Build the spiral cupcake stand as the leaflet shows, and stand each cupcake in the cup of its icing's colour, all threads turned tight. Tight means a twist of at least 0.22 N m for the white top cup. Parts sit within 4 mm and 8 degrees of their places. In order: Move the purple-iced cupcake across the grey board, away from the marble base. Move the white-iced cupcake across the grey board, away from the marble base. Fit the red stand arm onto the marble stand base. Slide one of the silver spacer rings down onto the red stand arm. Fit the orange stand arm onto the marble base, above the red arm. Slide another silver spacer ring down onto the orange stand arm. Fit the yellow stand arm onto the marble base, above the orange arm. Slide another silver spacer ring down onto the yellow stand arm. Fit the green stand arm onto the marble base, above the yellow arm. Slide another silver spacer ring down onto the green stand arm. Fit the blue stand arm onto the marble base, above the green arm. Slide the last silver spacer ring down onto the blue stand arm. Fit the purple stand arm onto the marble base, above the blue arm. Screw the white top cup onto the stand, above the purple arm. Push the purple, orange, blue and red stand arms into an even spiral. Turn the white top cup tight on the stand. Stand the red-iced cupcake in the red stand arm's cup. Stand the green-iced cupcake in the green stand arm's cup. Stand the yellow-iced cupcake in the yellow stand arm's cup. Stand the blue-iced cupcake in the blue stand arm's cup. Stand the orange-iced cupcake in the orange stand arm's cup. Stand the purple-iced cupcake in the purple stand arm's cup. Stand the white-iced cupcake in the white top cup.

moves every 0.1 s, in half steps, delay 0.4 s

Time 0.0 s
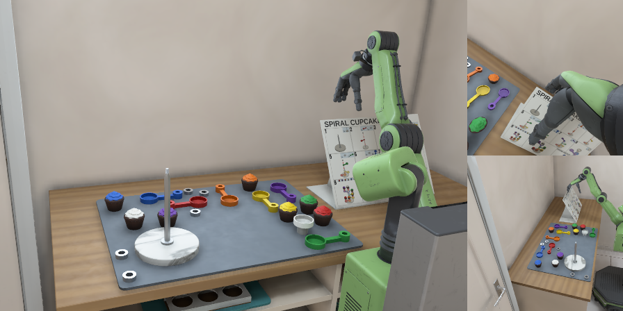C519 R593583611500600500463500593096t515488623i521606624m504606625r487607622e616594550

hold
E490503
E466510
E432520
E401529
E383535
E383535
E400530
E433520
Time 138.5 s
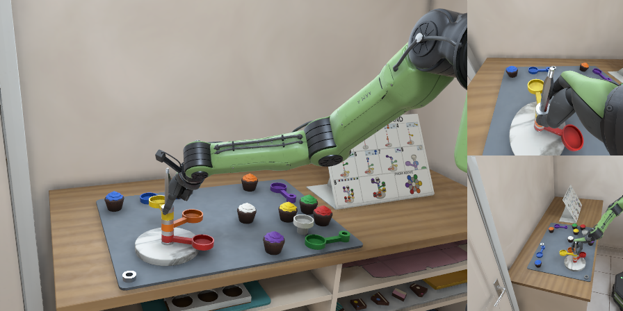C519 R465637527458591506513500599020t514521624i515566626m507545564r490542557e555580496

Rm499499507r500499506
hold
hold
Rm500500501r500500501
R508496496502498496500
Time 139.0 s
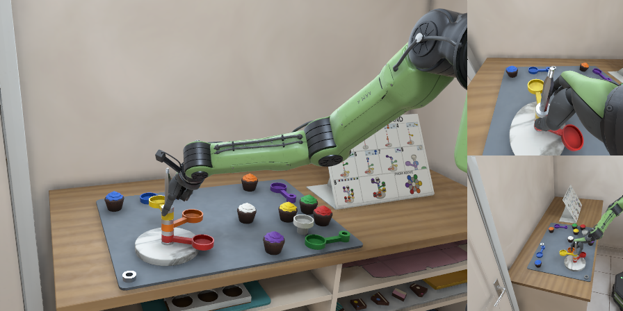C519 R465637527458591506513500599034t515513624i515579626m507544570r490541563e555580496

R520488493506496490500
R532482485510488484500
R545482475512480482500
R545488461510474484500
R537498451506468490500
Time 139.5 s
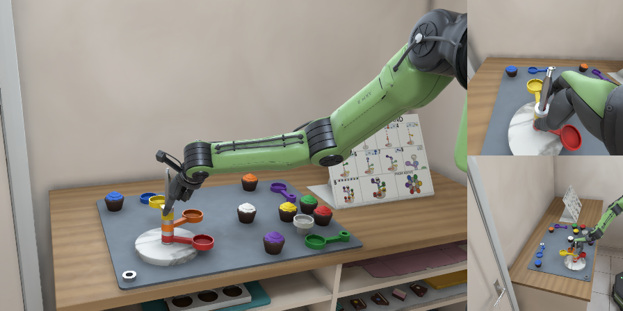C519 R467636526461592507512498599034t515513624i515580626m506543574r490540566e556580497

R524512445500464498500
R512524440494464504500
R506530442492468504500
R503532450490476504500
R501524466492484502500
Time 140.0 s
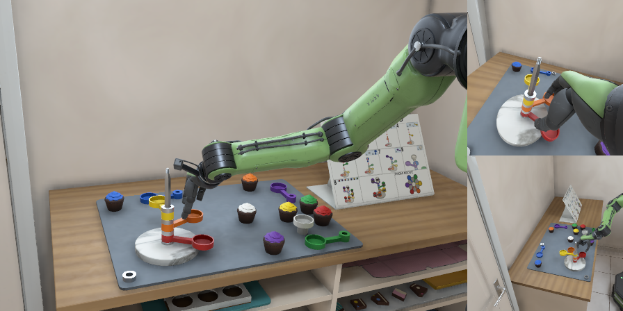C519 R477635516469595506485489598034t515513624i515580626m506543574r490540566e568580504

R500512484
hold
hold
hold
B497500497
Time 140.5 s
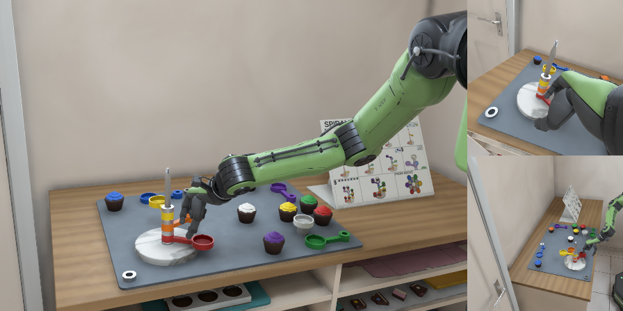C519 R478641505467594494467494594034t515513624i515580626m506543574r490540566e573582503

B488500489
B475500478
B463501467
R512496506 B453502457
B445503450
B439503446
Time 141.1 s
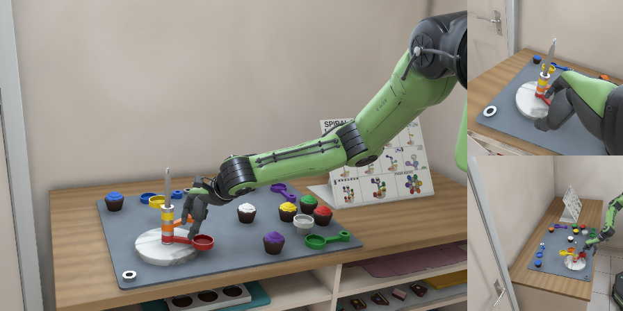C519 R482641508467594495469495595034t515513624i515580626m506543574r490540566e581582506

B437503445
B437503445
B440503447
B447502453
B456502461
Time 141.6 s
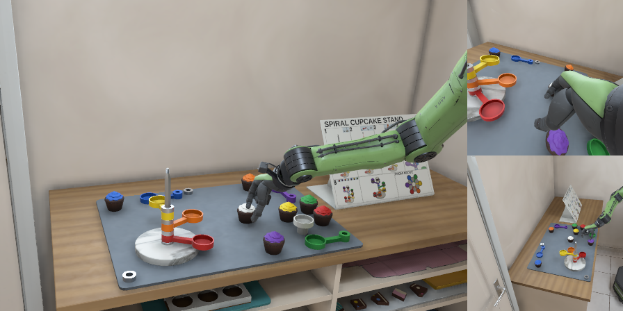C519 R530641538466594500486495599034t515513624i515580626m506543574r490540566e629582518

B467501469
B479501481
R493500498 B492501493
R491500499
R491502499
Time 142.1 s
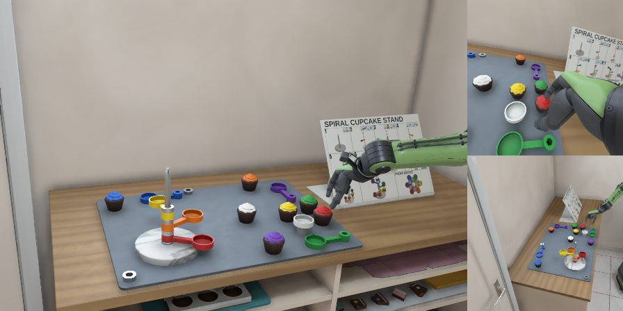C519 R584641558466594506504495600034t515513624i515580626m506543574r490540566e673582521

hold
hold
hold
hold
hold
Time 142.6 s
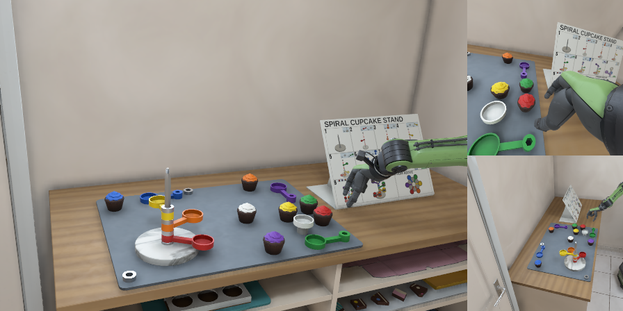C519 R588641559467594507506495600034t515513624i515580626m506543574r490540566e676582520

hold
R497512493499494503500 B500500500
R498524484497486503500
R497538475496480506500
R496548469494476507500
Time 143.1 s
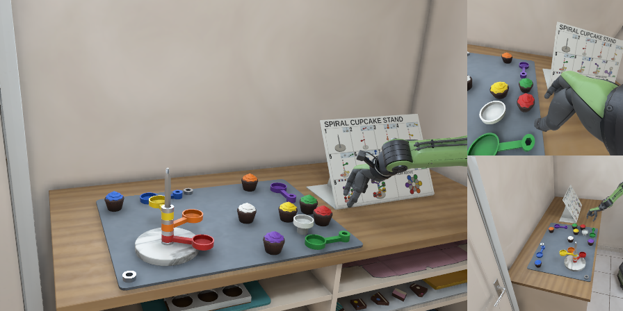C519 R589641560467594507506495600034t515513624i515580626m506543574r490540566e676582520

R496550467494476507500
R497546471495476509500
R501538476497480508500
R503526480498486505500
R500512489499492503500
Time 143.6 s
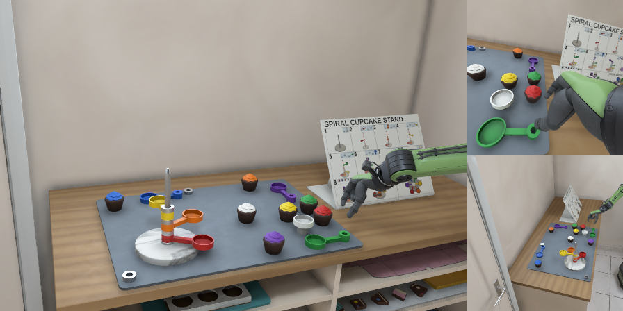C519 R588650554462593498490498600034t515513624i515580626m506543574r490540566e679585516

R499504496
hold
hold
hold
hold
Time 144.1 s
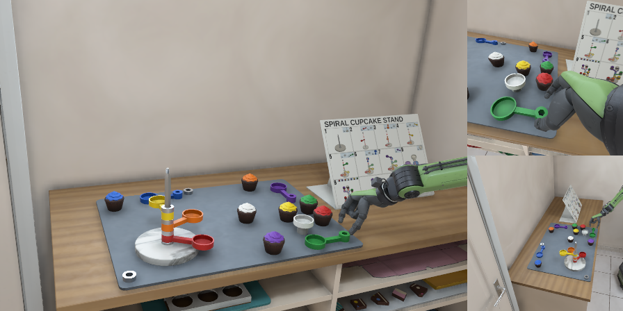C519 R588657549459591490477500597034t515513624i515580626m506543574r490540566e681587514

hold
R500516500500496500500t500505500i500495500
R500532500500492500500
R499534498500492500500t500505500i500495500
R499526498t500504500i500495500
R500516500500498500500t500504500i500494500
Ri500494500
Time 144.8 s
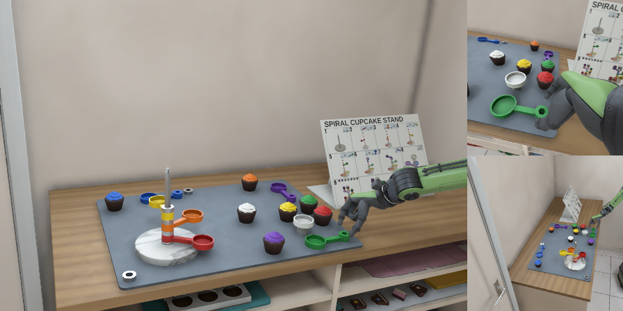C519 R588661548459591489474500597029t515516624i515577626m506543574r490540566e680588512

R500502500t500504500i500494500
Rt500504500i500494500
Rt500504500i500494500
Rt500499500i500498500
Rt501508498i501491497m500500499r500500499
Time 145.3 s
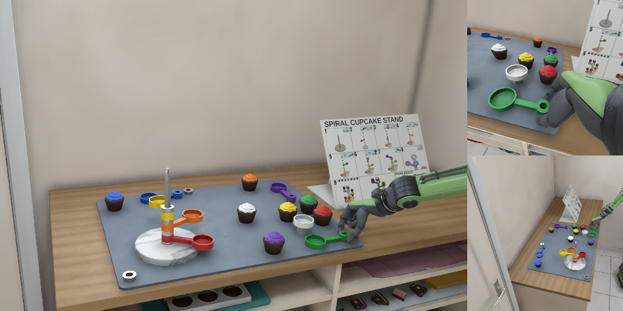C519 R588665548459591488472500596020t515522624i515569626m506543574r490540566e678590511

Rt501516496i502484495m500500497r500500497
R502496499t502523494i503479493
R509478494501502497500m500500497r500500497
R513456490501504497500t502522494m500500497r500500497
R515432488501512497500m500500497
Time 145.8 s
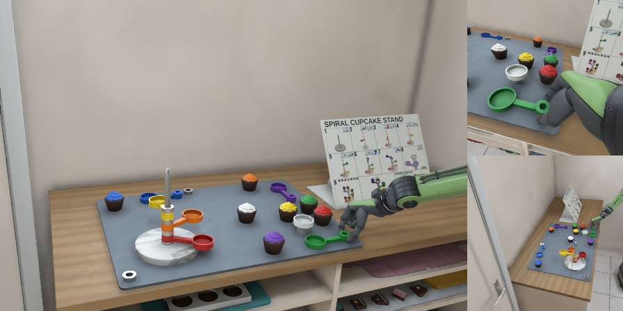C519 R588665548459591488472500596016t515523624i515565625m506544573r490540565e678590511

R513418489502518495500m500500497r500500497
R502418499503526497500
R490426513504532499500i503479493m500500497r500501497
R480436525503536501500
R476444533503538501500
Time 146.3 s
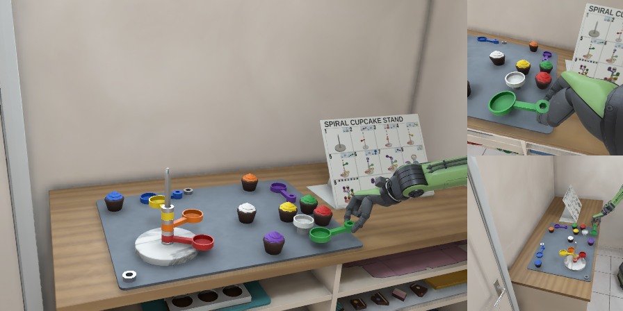C519 R591651547461592492480500598015t515525624i515565625m506544568r490540560e685584517

R476446537503536503500m500501498r500501498
R478446537501534504500
R484454530501528504500
R491464521501520502500
R497480510501510502500
